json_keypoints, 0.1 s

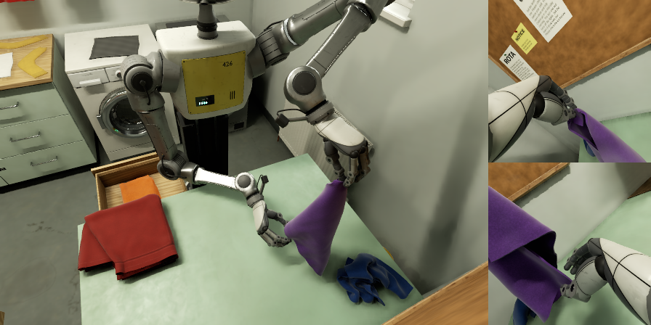R 601 90 911, 66 68 -31, 72 -69 0, 30, tips 15 28 134, 25 73 135, 6 74 135, -11 74 131. L 651 141 1264, 31 13 -94, -87 -37 -34, 0, tips 19 -52 133, 26 -66 137, 6 -65 133, -11 -61 131. Base. Camera 913 -241 1748, -60 28 -75, 38 92 5
{"right": {"points": [521.9, 7.6, 948.7, 583.0, 107.0, 911.3, 618.9, 72.5, 911.3], "thumb": [14.8, 27.7, 134.2], "index": [25.3, 73.4, 135.2], "middle": [6.3, 73.9, 135.1], "ring": [-11.4, 74.2, 131.1]}, "left": {"points": [613.9, 125.0, 1377.4, 642.4, 137.4, 1261.1, 659.7, 144.8, 1267.8], "thumb": [18.9, -52.3, 133.2], "index": [25.7, -65.7, 136.7], "middle": [6.5, -64.7, 132.5], "ring": [-11.1, -60.6, 131.0]}, "base": [0.0, 0.0, 0.000]}

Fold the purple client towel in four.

{"right": {"points": [531.8, 16.9, 946.0, 592.9, 116.3, 908.4, 628.5, 82.0, 908.4], "thumb": [14.8, 27.8, 133.6], "index": [24.6, 73.9, 135.8], "middle": [6.3, 74.0, 135.5], "ring": [-11.5, 74.1, 131.1]}, "left": {"points": [613.3, 125.3, 1377.8, 641.9, 137.7, 1261.5, 659.2, 145.1, 1268.3], "thumb": [23.7, -89.5, 109.5], "index": [20.7, -35.5, 122.8], "middle": [6.3, -59.6, 130.3], "ring": [-11.1, -61.2, 131.0]}, "base": [-0.1, 0.0, 0.000]}
